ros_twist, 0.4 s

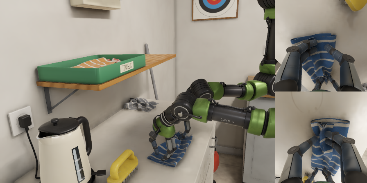R 435 23 25, 15 0 -99, -99 -6 -15, 19, tips 0 -18 145, 12 17 147, -12 18 147. L 445 194 25, 14 -4 -99, 95 -28 14, 19, tips 0 18 145, 12 -18 146, -12 -18 147. Base. Camera 164 905 482, 44 -86 -26, -89 -44 -5

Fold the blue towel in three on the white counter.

right_twist: {linear: {x: 0.017, y: 0.000, z: 0.001}, angular: {x: 0.00, y: -0.07, z: 0.00}}
right_gripper: {position: 0.000}
right_thumb: {thumb_x: 0.000, thumb_y: 0.052, thumb_z: -0.024}
right_index: {index_x: 0.000, index_y: -0.040, index_z: -0.015}
right_middle: {middle_x: 0.000, middle_y: -0.040, middle_z: -0.015}
left_twist: {linear: {x: 0.017, y: 0.004, z: 0.001}, angular: {x: -0.02, y: -0.07, z: 0.00}}
left_gripper: {position: 0.011}
left_thumb: {thumb_x: 0.000, thumb_y: -0.012, thumb_z: -0.004}
left_index: {index_x: 0.000, index_y: 0.007, index_z: -0.002}
left_middle: {middle_x: 0.000, middle_y: 0.007, middle_z: -0.003}
cmd_vel: {linear: {x: 0.000, y: 0.000}, angular: {z: 0.000}}
